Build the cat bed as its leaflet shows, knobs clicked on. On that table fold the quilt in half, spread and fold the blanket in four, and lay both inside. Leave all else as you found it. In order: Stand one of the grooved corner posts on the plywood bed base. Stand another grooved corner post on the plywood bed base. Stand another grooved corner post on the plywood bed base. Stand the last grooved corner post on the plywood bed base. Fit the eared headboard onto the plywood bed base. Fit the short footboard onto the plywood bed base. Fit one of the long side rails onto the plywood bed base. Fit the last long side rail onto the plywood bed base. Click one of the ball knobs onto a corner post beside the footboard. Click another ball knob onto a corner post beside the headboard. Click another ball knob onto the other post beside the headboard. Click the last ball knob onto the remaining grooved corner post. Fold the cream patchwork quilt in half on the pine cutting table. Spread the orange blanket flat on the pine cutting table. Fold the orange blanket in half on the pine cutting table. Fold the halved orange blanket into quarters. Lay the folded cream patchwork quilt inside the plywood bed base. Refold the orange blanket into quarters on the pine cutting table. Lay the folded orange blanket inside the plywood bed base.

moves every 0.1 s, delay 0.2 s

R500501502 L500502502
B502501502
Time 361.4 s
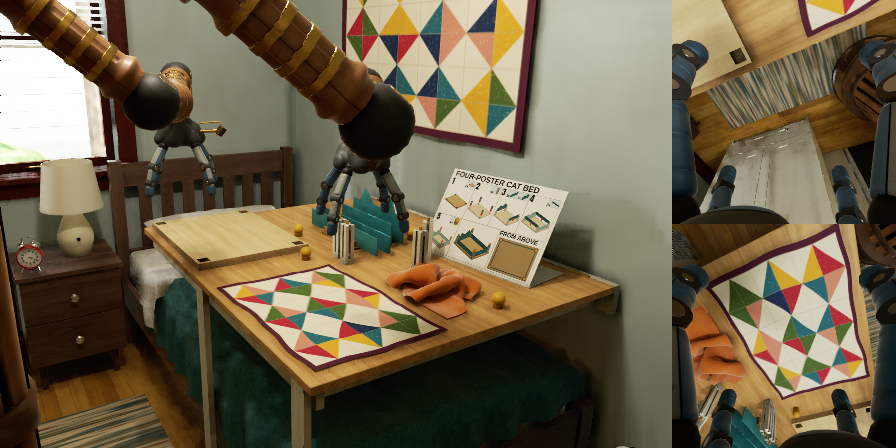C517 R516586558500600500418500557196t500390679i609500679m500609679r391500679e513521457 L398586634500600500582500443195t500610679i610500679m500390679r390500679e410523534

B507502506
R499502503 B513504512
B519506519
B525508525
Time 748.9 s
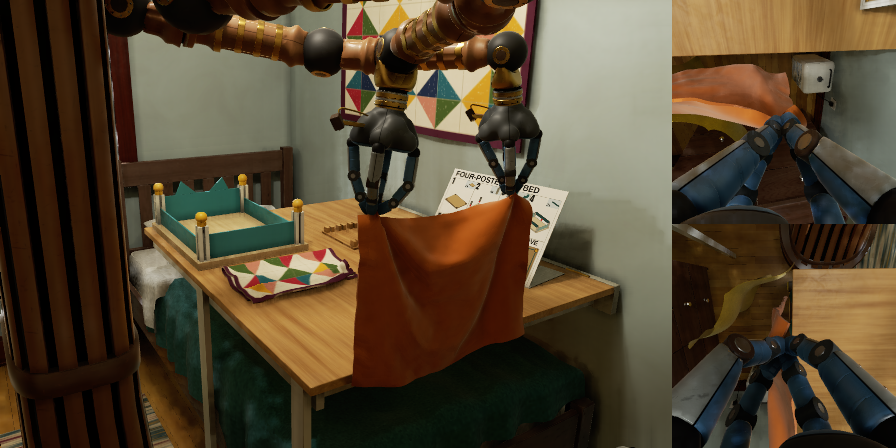C517 R518567511486599491522512597000t500491678i509501680m496505681r484502676e545473418 L597567559515599509522488597004t500506682i506494682m499483679r489500681e491501599

R484509518501500499500 L488509520499500501500
R483511519 L487511522
R483512519501500499500e510508524 L487512522499500501500
R484513519501500498500e509509526 L487513521499500501500e494505515
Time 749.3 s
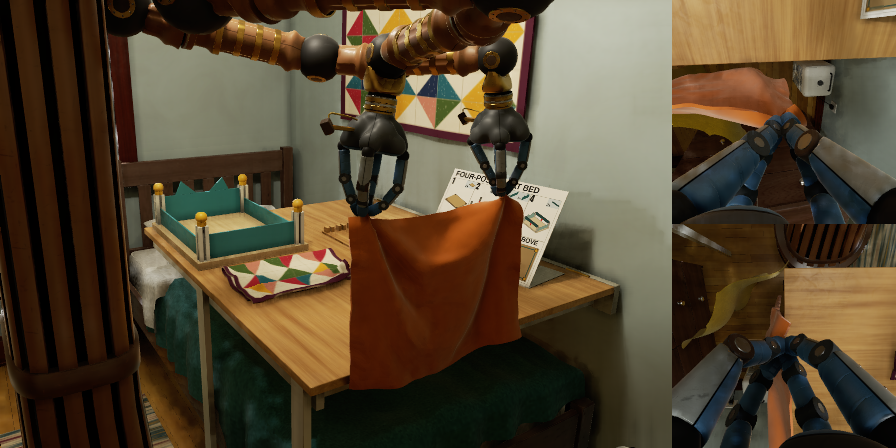C517 R513571518487599492522511597000t500491678i509501680m496505681r484502676e550478428 L593570567514599508522489597004t500506682i506494682m499483679r489500681e488505608

R485514518e508514526 L487514519499500502500
R486516517e507514523 L487516519
R487517517501500499500 L487517518
R487518517 L487517518
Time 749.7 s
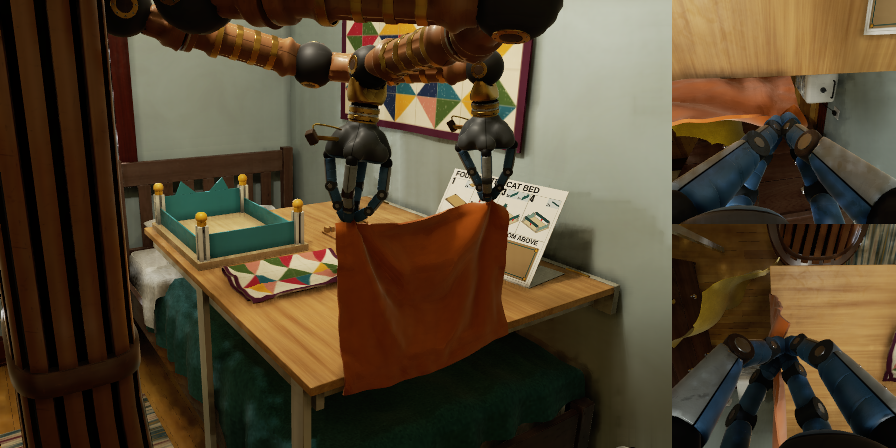C517 R507577526488599493523510597000t500491678i509501680m496505681r484502676e554484440 L588577576512599507522491597004t500506682i506494682m499483679r489500681e484509616

R487518517501500499500 L487518517499500501500
R487518517 L488519518
R487518517501500499500 L488518517
R488518517 L487518517
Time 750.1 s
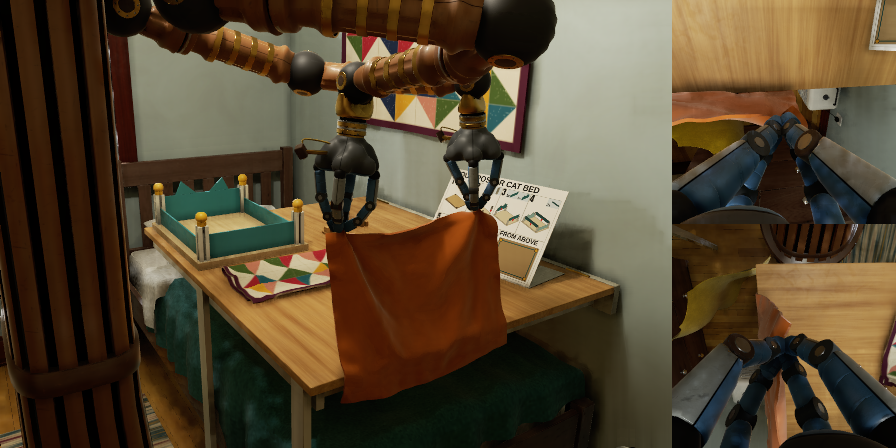C517 R502585534489599494523509597000t500491678i509501680m496505681r484502676e556492450 L584584584511599506522492597004t500506682i506494682m499483679r489500681e479514623

R487518517501500499500 L487518517499500501500
R487519517e501511523 L487519516
R488519516501500499500e499512523 L488518517
R488518516501500499500e497516521 L488518517500500501500
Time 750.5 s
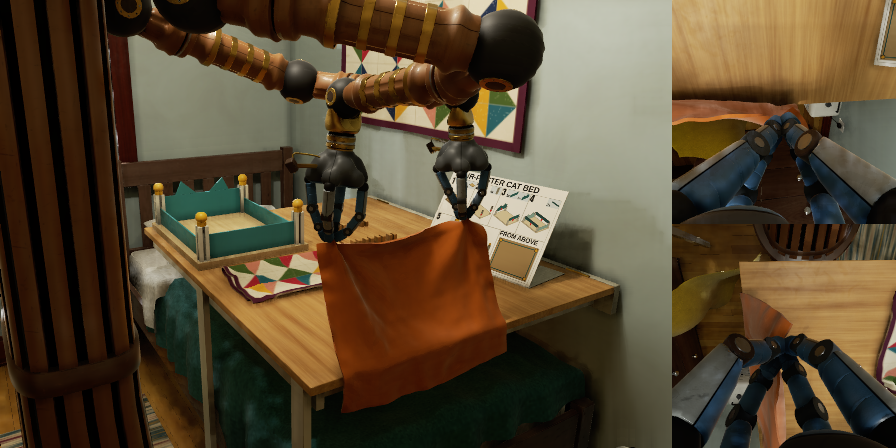C517 R498593541490599494523508597000t500491678i509501680m496505681r484502676e557500461 L579593591510599505523493597004t500506682i506494682m499483679r489500681e474520628

R487518517501500499500e497515522 L488519517
R488519516e497513521 L488519516499500501500
R488519516501500499500 L488519516
R488519516502500498500 L488519516499500501500
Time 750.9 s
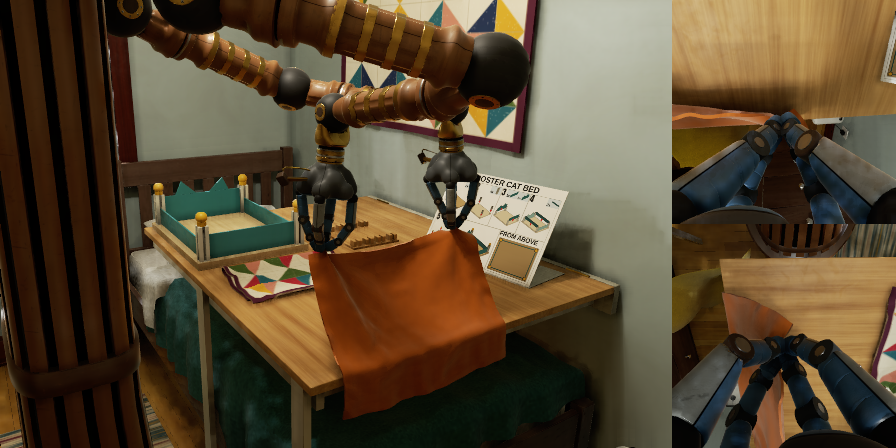C517 R494600548492600495523507597000t500491678i509501680m496505681r484502676e556505469 L575600598509600505523493597004t500506682i506494682m499483679r489500681e471523631

R488519516 L488519516e494504505
R488520516 L488519517500500501500
R488520516501500499500 L488520516
R488519516 L488520516499500501500
